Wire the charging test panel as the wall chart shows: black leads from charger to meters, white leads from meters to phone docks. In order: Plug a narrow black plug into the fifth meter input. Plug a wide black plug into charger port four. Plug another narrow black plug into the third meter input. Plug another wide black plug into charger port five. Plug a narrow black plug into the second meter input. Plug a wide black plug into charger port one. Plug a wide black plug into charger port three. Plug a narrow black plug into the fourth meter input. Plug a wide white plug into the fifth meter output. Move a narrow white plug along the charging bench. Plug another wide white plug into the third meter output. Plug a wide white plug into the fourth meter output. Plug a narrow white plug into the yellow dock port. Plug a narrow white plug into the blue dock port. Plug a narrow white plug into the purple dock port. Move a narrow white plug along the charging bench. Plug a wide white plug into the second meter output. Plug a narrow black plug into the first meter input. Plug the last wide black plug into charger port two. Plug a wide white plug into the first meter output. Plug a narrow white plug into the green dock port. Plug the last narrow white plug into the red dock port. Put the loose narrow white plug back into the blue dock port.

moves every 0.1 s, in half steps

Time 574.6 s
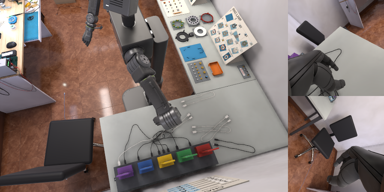C568 R382765474457590504489500401015t513520605i513559605m506537562r492534555l482533550e428669536 L524806327498600508597500525016t513481605i513441606m506464562r492467555l482468549e529696302

L586544575521500504500
L564552557521500504500
L537558534519498504500
L519558515519498504500
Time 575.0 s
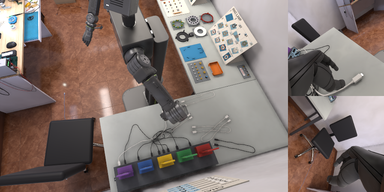C568 R383765474457590504489500401015t513520605i513559605m506537562r492534555l482533550e428669536 L535813338495598519597500525016t513481605i513441606m506464562r492467555l482468549e537706312

L507542503
L502522500
hold
hold
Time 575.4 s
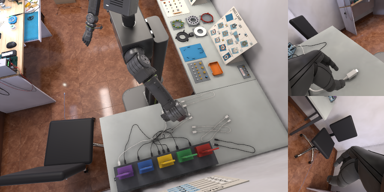C568 R383765474457590504489500401015t513520605i513559605m506537562r492534555l482533550e428669536 L537819339493596526597500526016t513481605i513441606m506464562r492467555l482468549e538711315

hold
L495504517506496501500
L492512532513492504500
L491522538515492503500
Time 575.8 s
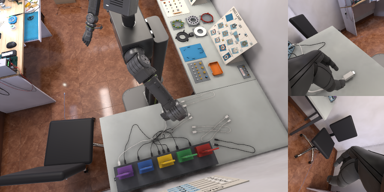C568 R382765474457590504489500401015t513520605i513559605m506537562r492534555l482533550e428669536 L536820342492596528596500527016t513481605i513441606m506464562r492467555l482468549e538712316

L495530527511494504500
L497538515
L499538506
L498528500
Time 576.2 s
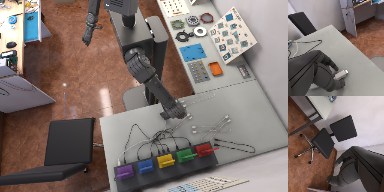C568 R383765474457590504489500401015t513520605i513559605m506537562r492534555l482533550e428669536 L535827346489594533595500530016t513481605i513441606m506464562r492467555l482468549e539719321

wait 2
L500504500
hold
Lt499497500i499503500
L500502500t499495500i500506500
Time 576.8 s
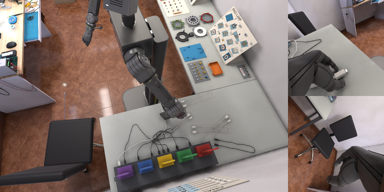C568 R382765474457590504489500401015t513520605i513559605m506537562r492534555l482533550e428669536 L535827346490594533595500530015t513480605i513441606m506464562r492467555l482468549e538720322

L500500498
Lt500495500i501507500
Lt500496500i501507500
Lt500496500i501507500
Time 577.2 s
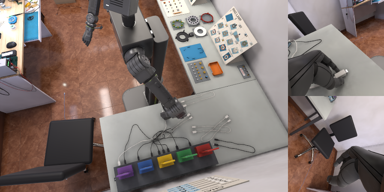C568 R383765474457590504489500401015t513520605i513559605m506537562r492534555l482533550e428669536 L535827345490594533595500530006t513475605i513449606m506463562r492467555l482468549e538720322

L500500500t499495500i500507500
Lt499495500i500508499
Lt500496499i501506498
Lt501492497i502510496m500500498r500499498l501499499
